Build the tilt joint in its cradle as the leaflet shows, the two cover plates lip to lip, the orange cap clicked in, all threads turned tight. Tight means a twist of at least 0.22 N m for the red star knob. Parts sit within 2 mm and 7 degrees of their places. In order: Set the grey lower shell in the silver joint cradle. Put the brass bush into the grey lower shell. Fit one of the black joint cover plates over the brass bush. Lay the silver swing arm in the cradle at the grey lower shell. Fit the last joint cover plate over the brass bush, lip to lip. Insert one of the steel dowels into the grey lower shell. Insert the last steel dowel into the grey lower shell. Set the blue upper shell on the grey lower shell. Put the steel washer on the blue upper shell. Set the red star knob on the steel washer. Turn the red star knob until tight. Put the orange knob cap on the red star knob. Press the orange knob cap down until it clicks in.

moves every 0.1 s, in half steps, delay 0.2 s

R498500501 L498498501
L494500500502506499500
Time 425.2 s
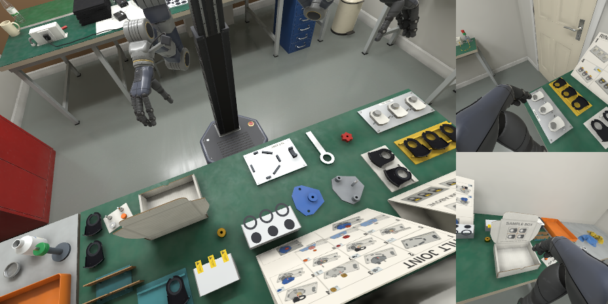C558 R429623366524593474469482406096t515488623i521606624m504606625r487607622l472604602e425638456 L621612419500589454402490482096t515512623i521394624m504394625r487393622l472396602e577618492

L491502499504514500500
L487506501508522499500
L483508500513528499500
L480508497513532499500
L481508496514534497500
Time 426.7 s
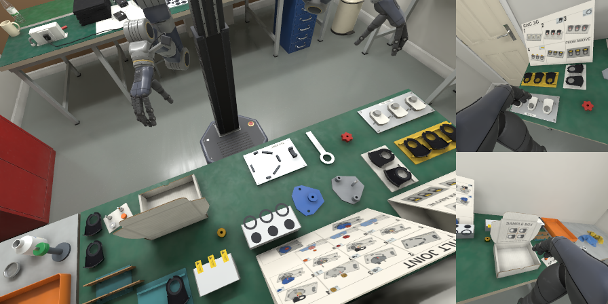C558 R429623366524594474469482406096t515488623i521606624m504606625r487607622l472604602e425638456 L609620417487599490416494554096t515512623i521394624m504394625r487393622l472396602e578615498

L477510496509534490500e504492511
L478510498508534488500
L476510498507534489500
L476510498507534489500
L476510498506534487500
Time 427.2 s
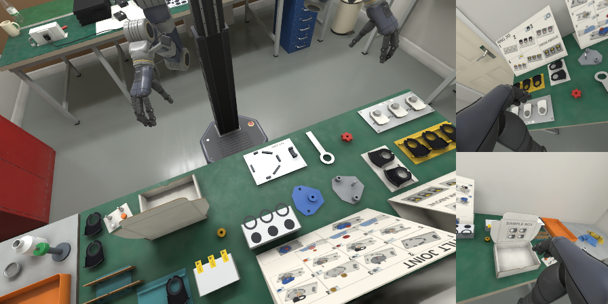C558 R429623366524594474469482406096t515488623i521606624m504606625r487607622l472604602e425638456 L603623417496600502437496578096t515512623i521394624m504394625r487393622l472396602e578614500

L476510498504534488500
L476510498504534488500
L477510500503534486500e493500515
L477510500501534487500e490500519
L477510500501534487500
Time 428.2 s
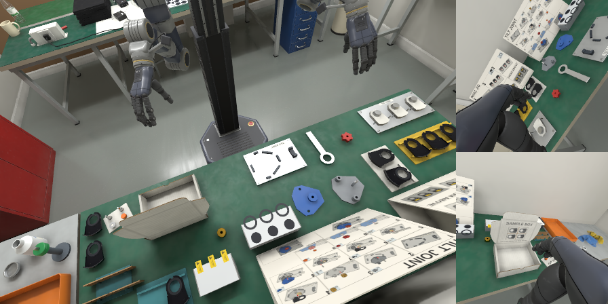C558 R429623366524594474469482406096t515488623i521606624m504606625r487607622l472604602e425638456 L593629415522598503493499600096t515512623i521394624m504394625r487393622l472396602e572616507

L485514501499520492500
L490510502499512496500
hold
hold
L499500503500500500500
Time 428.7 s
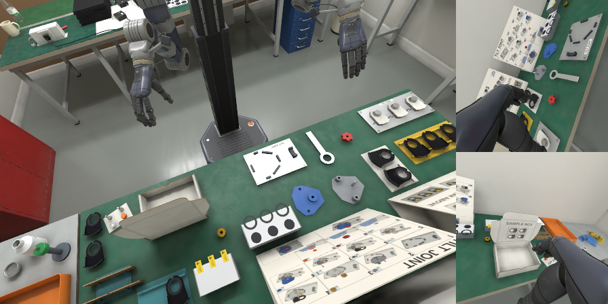C558 R429623366524594474469482406096t515488623i521606624m504606625r487607622l472604602e425638456 L589633415530595495516500599096t515512623i521394624m504394625r487393622l472396602e567618510

hold
L498498501 B501501500
L498498501 B504506500
B511514500
B519524499
B526533499
B531541499
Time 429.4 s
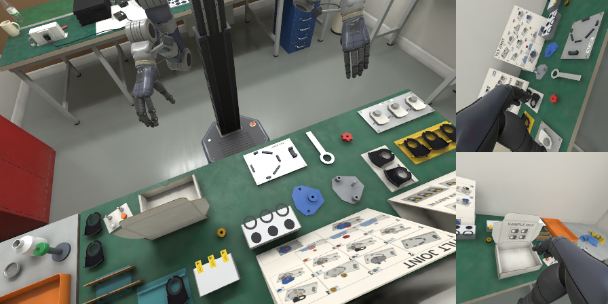C558 R430623366525593474469482406096t515488623i521606624m504606625r487607622l472604602e429638455 L591632414531595494516500599096t515512623i521394624m504394625r487393622l472396602e570618510

B535546499
B538549499
B539550499
B538550499
B536547499
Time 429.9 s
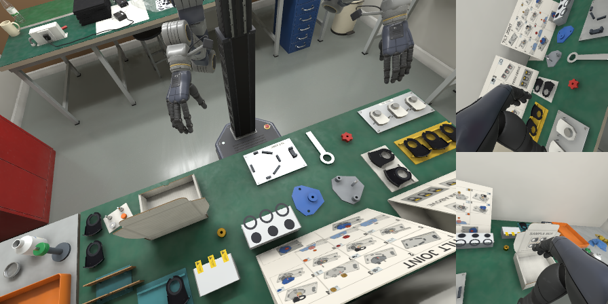C558 R462623356524594474469482407096t515488623i521606624m504606625r487607622l472604602e456638447 L622633404530595494517500599096t515512623i521394624m504394625r487393622l472396602e598618501

B533543499
B528537499
B522529500
B516520500
B508511500
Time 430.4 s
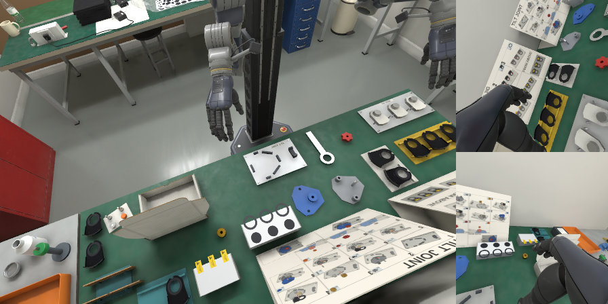C558 R489623348524594474469482407096t515488623i521606624m504606625r487607622l472604602e486638438 L649634395530595494517500599096t515512623i521394624m504394625r487393622l472396602e628618491

R491500504
hold
hold
hold
hold
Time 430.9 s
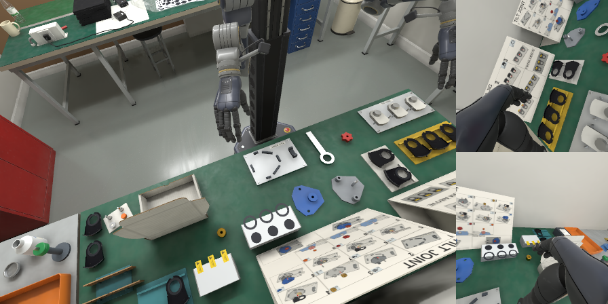C558 R494623347524593474468482407096t515488623i521606624m504606625r487607622l472604602e492638436 L655633394530595494517500599096t515512623i521394624m504394625r487393622l472396602e634618489

hold
hold
hold
hold
R496504501 L496502501
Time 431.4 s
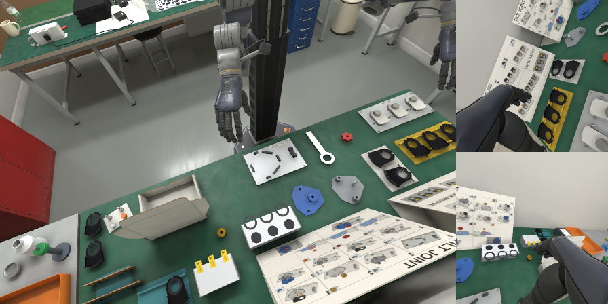C558 R495623346524594474469482407096t515488623i521606624m504606625r487607622l472604602e492638436 L656633394530595495517500599096t515512623i521394624m504394625r487393622l472396602e634618489

R498514501e500514500 L498514501e500514500
R501528502e500532496 L501528502e502530499
R499540503e500542500 L501540502e500542500
R498550501e497540514 L498548501e494546500
R498550501e497538514 L496548501e494546500
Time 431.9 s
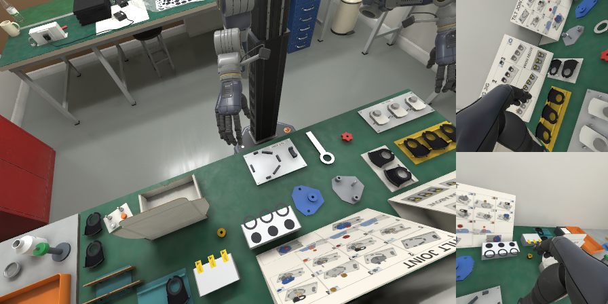C558 R495626346524594474469482407096t515488623i521606624m504606625r487607622l472604602e492641436 L655637394530595494517500599096t515512623i521394624m504394625r487393622l472396602e634621489

R497546503e498538507 L496544501e496542501
R497540503e500540500 L499540503e500540500
R498538501e500542496 L499536503e502540499
R500538500e501542497 L498538501e502540499
R498540501e499542498 L498538501e502540499
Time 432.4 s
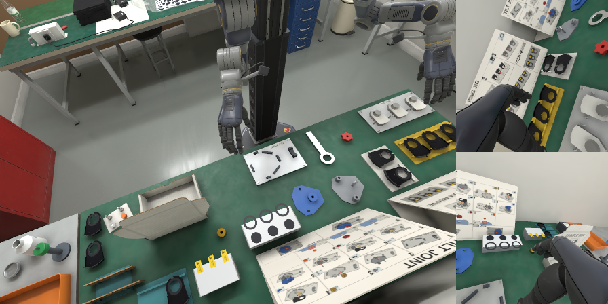C558 R495639347524594474469482407096t515488623i521606624m504606625r487607622l472604602e492652439 L655650394530595494517500599096t515512623i521394624m504394625r487393622l472396602e633633490

R496540501e500542500 L499540503e500540500
R499538503e501542497 L499538503e502540499
R499530503e504546483 L498528501e507536497
R498516501e505534479 L498514501e510522498
hold
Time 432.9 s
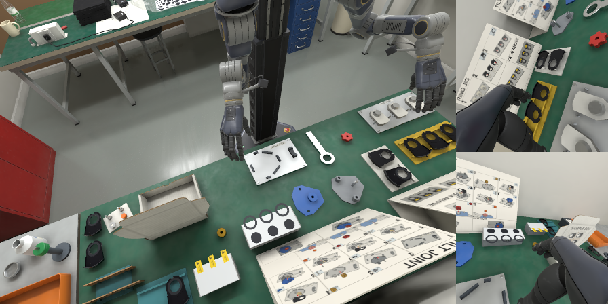C558 R495650346524594474469482407096t515488623i521606624m504606625r487607622l472604602e492663438 L655661394530595494517500599096t515512623i521394624m504394625r487393622l472396602e633644490

hold
hold
hold
hold
hold
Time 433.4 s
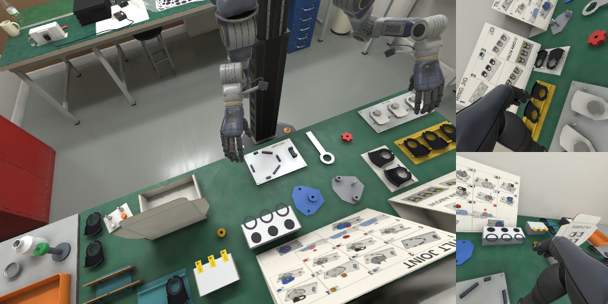C558 R495652346524594474469482407096t515488623i521606624m504606625r487607622l472604602e492668435 L655663394530595494517500599096t515512623i521394624m504394625r487393622l472396602e635647489

Li501500500r500511501l500502501
Li502500500m501500500r500542494l502524507
Li502500500m502500500r502563467l506554496
Lr503549448l507560468
Lr502521458l505536455
Ll501510466
Ll500499485
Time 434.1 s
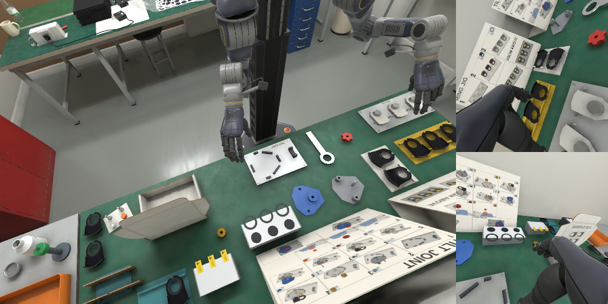C558 R495652346524594474469482407096t515488623i521606624m504606625r487607622l472604602e492668435 L655663394530595494517500599096t515512623i523395624m506394625r489458589l477452596e634647489

Lr500500498
Rm500498500 Lr500500498l500499497
Ri498500500m500481499r500489501l500498501 Lr500500498
Ri496500500m500456485r500458494l502476507 Lr500500498
Ri495500500m502446462r502437467l506446496
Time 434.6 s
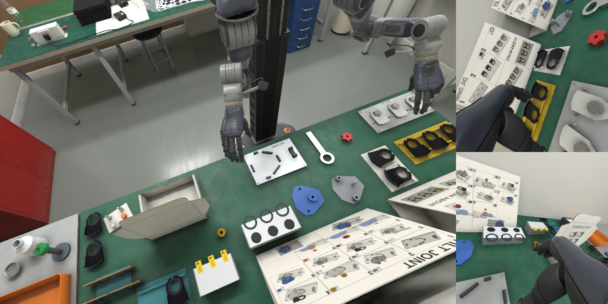C558 R495652346524594474469482407096t515488623i521606624m504606625r487607622l472604602e492668436 L655663394530595494517500599096t515512623i523394624m506394625r490461569l478461561e634647489

Rm502461457r503451448l507440468 Lr500499499l501500500
Ri498500500m502484471l505464455 Lr500499499
Rl501490466
Rm500499494l500501485
Rt500501500i500499500m500500495r500501495 Lt500499500i500502500m500501500
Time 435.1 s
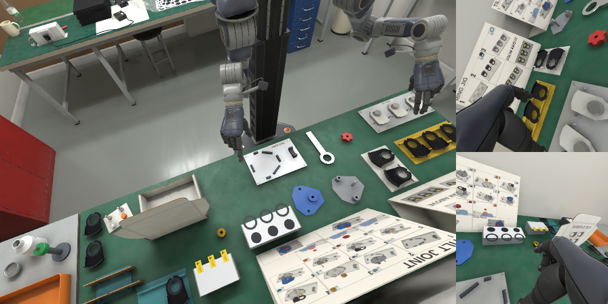C558 R495652346524594474469482407071t515488623i516604624m506544581r490539574l479538576e492668436 L655663394530595494517500599096t515512623i523394624m506394625r490460567l479461560e634647489

R493502494502504499500t500509501i500491501l500501497 L488500490501500502500t500491501i500512501m500509500
R482506481504512499500t500514501i500488501 L472502470501500508500t500488501i500508501m500512500
R471510464506522498500t500515501i500485501 L456504446502500512500t500493501i501506500m500511500
R463514452507530497500t500513500i500486500 L443506428502498516500t500496500i501504500m500505500
R458514445507532495500t500513500i500487500 L433506420503498518500t500497500i500503500
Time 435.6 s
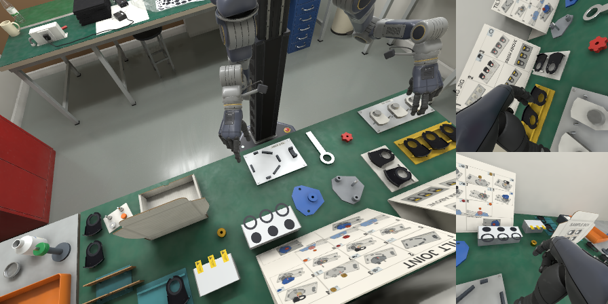C558 R492653343523594474463484409055t515499624i515594625m506544574r490540566l478539560e493668432 L651663389526596495517500599083t515502624i523404625m506404625r490460566l479461559e636647486

R456516446507532495500t500502500i500498500 L431508419503500520500t500487501i499506501m500505500r500500497l500500498
R454516447507534495500t500511500i500491500m500500499r500500499l501500499 L432508421503500520500t500496500i500502500m500502500r500500499l500501500e526494417
R457514448507534495500t500503500i500495500m501500500r499500500l501500500 L432506421501498519500t500502500i500499500m500499500l500500501e520492418
R457514448506534493500t500503500m500500501r500500501 L432506421501498519500r500500501
R457516448506534493500t500501500i500497500m500500501r500500501 L432508421503500520500
